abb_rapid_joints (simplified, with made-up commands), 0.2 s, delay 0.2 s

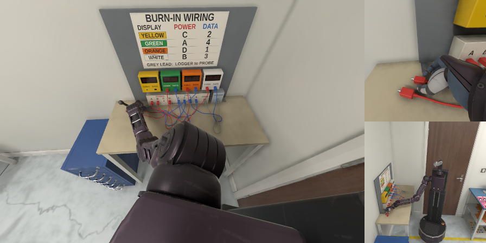R joints 31 13 52 62 -29 -40 68, 506 -575 13, 62 -13 -77, -20 -98 1, 15, tips 12 20 104, 12 59 105, 5 37 62, -9 34 55, -18 33 50. Torso joints 695. Base. Head -78 52. Camera 65 -74 609, 13 -60 -79, -98 -21 0
MoveAbsJ [31.5,13.1,52.4,62.0,-28.9,-40.3,68.3], v10, fine, tool0;
g_MoveTo 15.0;
Set_thumb [12.1,20.3,104.5];
Set_index [12.5,59.2,105.5];
Set_middle [5.4,36.7,62.3];
Set_ring [-8.8,33.8,54.9];
Set_little [-18.1,32.6,49.7];
Set_torso [694.9];
Set_base [0.0,0.0,0.0];
Set_head [-77.9,52.1];

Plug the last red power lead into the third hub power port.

MoveAbsJ [31.3,13.2,52.5,61.7,-28.0,-40.0,68.0], v10, fine, tool0;
g_MoveTo 5.2;
Set_thumb [12.6,26.9,104.5];
Set_index [13.0,50.6,105.6];
Set_middle [5.4,36.2,61.9];
Set_ring [-8.8,34.0,55.4];
Set_little [-17.9,32.8,50.1];
Set_base [0.1,-0.1,0.0];
